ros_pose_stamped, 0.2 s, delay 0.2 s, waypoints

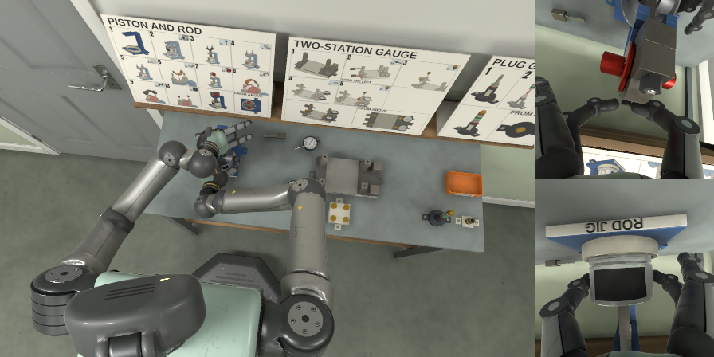R 561 59 56, 87 0 -50, 0 100 0, 77, tips 0 -52 145, 23 78 145, 0 43 145, -23 77 145. L 600 52 216, 71 1 -70, -14 98 -13, 14, tips 0 17 129, 23 -100 132, 0 -15 130, -23 -102 130. Base. Camera 156 -157 1307, 27 3 -96, 12 -99 0
right_pose: {position: {x: 0.5610, y: 0.0595, z: 0.0565}, orientation: {x: 0.000, y: 0.865, z: -0.002, w: 0.502}}
right_gripper: {position: 0.0771}
right_thumb: {thumb_x: 0.0000, thumb_y: -0.0522, thumb_z: 0.1449}
right_index: {index_x: 0.0230, index_y: 0.0778, index_z: 0.1453}
right_middle: {middle_x: 0.0000, middle_y: 0.0427, middle_z: 0.1451}
right_ring: {ring_x: -0.0230, ring_y: 0.0773, ring_z: 0.1452}
left_pose: {position: {x: 0.5997, y: 0.0523, z: 0.2155}, orientation: {x: -0.090, y: 0.919, z: -0.033, w: 0.383}}
left_gripper: {position: 0.0141}
left_thumb: {thumb_x: 0.0000, thumb_y: 0.0169, thumb_z: 0.1290}
left_index: {index_x: 0.0230, index_y: -0.1000, index_z: 0.1316}
left_middle: {middle_x: 0.0000, middle_y: -0.0148, middle_z: 0.1302}
left_ring: {ring_x: -0.0230, ring_y: -0.1015, ring_z: 0.1302}
base: {forward: 0.0000, left: 0.0000, turn_left: 0.000}

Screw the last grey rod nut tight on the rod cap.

right_pose: {position: {x: 0.5612, y: 0.0595, z: 0.0570}, orientation: {x: 0.000, y: 0.865, z: -0.002, w: 0.502}}
right_gripper: {position: 0.0629}
right_thumb: {thumb_x: 0.0000, thumb_y: -0.0377, thumb_z: 0.1442}
right_index: {index_x: 0.0230, index_y: 0.0784, index_z: 0.1450}
right_middle: {middle_x: 0.0000, middle_y: 0.0225, middle_z: 0.1406}
right_ring: {ring_x: -0.0230, ring_y: 0.0780, ring_z: 0.1453}
left_pose: {position: {x: 0.5994, y: 0.0517, z: 0.2155}, orientation: {x: -0.089, y: 0.919, z: -0.032, w: 0.383}}
left_gripper: {position: 0.0120}
left_thumb: {thumb_x: 0.0000, thumb_y: 0.0139, thumb_z: 0.1290}
left_index: {index_x: 0.0230, index_y: -0.1034, index_z: 0.1292}
left_middle: {middle_x: 0.0000, middle_y: -0.0128, middle_z: 0.1302}
left_ring: {ring_x: -0.0230, ring_y: -0.1027, ring_z: 0.1295}
base: {forward: 0.0000, left: -0.0002, turn_left: 0.000}
